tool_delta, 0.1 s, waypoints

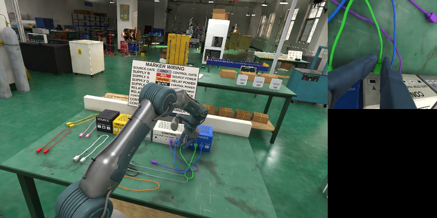R 143 633 884, -29 95 7, -93 -30 20, 14. Base. Camera 1481, 3 41 91, 100 -8 0

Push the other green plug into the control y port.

R500500500500500500487 B500500500
